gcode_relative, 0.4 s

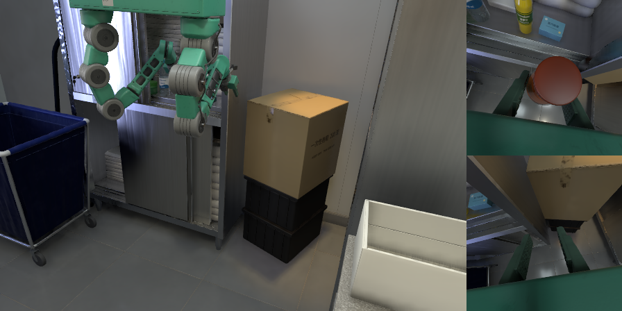R 398 -203 274, 69 0 -72, 0 -100 0, 46. L 411 91 295, 64 0 -77, 0 -100 0, 54. Base. Camera -1169 -869 729, 84 34 -43, 40 -92 4

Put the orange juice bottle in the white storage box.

T2 G91 G1 X0.0 Y0.0 Z0.0 A0.0 B0.0 C0.0 S49.7
M100 (base) 0.5 -27.7 -4.5
